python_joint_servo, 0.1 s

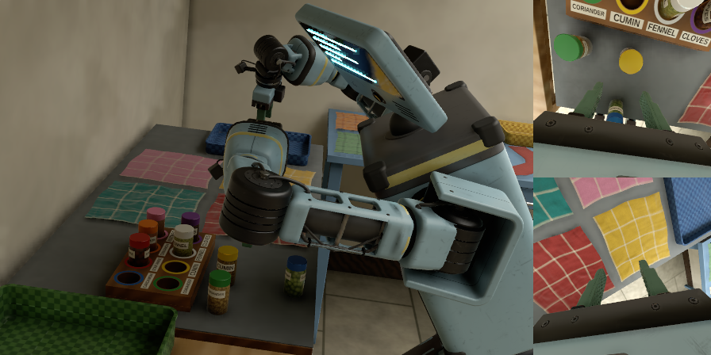R joints 157 70 -105 109 -91 115 -136, 449 -461 231, 2 -35 -94, -18 -92 34, 54. L joints 131 22 -88 113 -81 92 -89, 417 41 127, 2 1 -100, -1 -100 -1, 60. Torso joints 340. Base. Camera 329 1273 720, 5 -93 -35, -99 -9 11
right.servo_j([2.735, 1.217, -1.830, 1.898, -1.590, 2.000, -2.380])
right.gripper.move(0.054)
left.servo_j([2.282, 0.377, -1.542, 1.970, -1.421, 1.602, -1.555])
left.gripper.move(0.060)
torso.move(0.340)
base.move(0.000, 0.000, 0.000)

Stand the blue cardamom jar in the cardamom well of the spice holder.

right.servo_j([2.737, 1.218, -1.830, 1.898, -1.590, 2.002, -2.381])
left.servo_j([2.297, 0.367, -1.538, 2.104, -1.395, 1.579, -1.413])
torso.move(0.338)
